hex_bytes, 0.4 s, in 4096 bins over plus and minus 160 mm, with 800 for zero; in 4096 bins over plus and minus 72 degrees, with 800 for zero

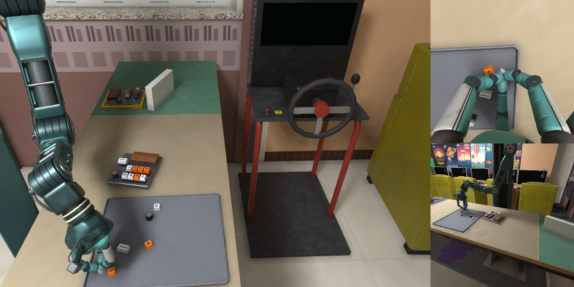R -264 667 446, 0 100 0, -88 0 48, 4, tips 0 -7 151, 11 6 153, -9 5 153. Base. Camera 1495, 0 58 81, 100 -1 0

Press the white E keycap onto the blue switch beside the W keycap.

7B08227FC8007FF3FBFFF800800800800800800800800800800800800
